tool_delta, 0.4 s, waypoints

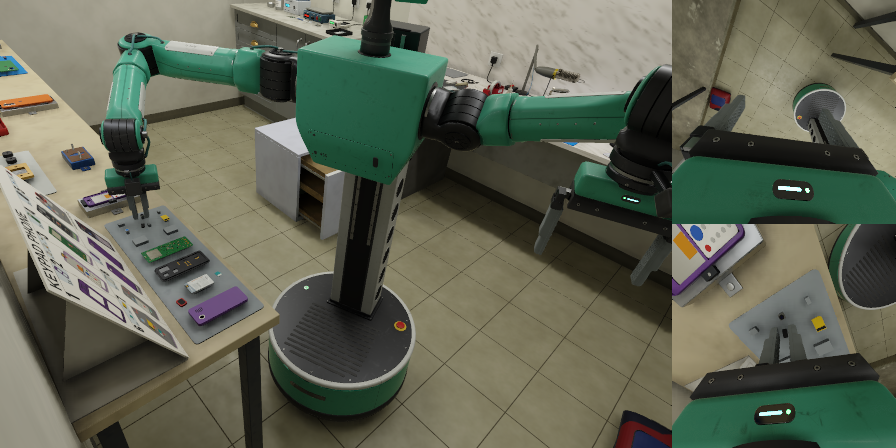R -434 627 859, 0 100 0, 92 0 38, 14. L 366 330 422, 0 100 0, -90 0 43, 110. Base. Camera 1521, 5 58 81, 100 -9 0

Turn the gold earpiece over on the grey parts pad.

R499500521500500498500 L500500500500500500500 B500500500
